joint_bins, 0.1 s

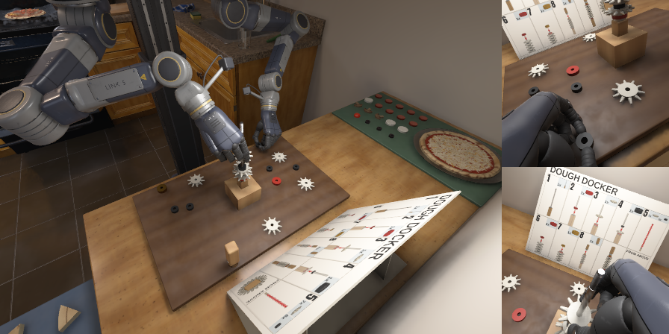R joints 33 73 -81 103 47 -70 76, 523 -14 199, 0 37 -93, 100 0 0, 18, tips 16 21 125, 15 65 127, 7 44 66, -10 42 60, -22 41 54. L joints 83 70 -133 118 23 -27 72, 363 154 24, -5 -40 -91, -99 13 0, 8, tips 18 -30 106, 18 -62 108, 6 -44 72, -9 -40 64, -21 -39 57. Torso joints 587. Base. Camera 878 -225 584, -57 39 -72, 55 84 2

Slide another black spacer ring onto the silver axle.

129 125 126 127 125 130 128 9 128 128 128 128 128 128 128 128 128 128 128 128 128 128 128 127 134 132 134 134 126 129 14 128 128 128 128 128 128 128 128 127 128 128 127 128 128 127 128 128 128 128
